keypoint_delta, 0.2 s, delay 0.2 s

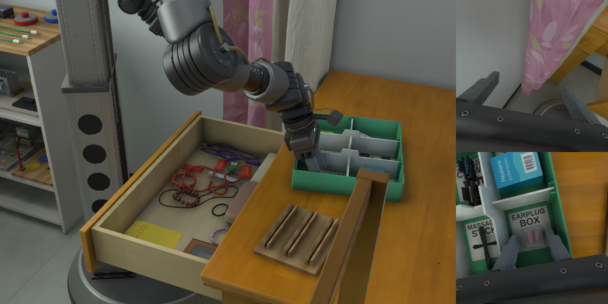R 212 740 1060, 39 91 -10, -22 -1 -98, 47. L -138 687 1736, 77 64 2, 1 2 -100, 110. Base. Camera 1526, 0 54 84, 100 0 0

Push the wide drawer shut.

R480435503499501503502501503 L500500500 B500500500
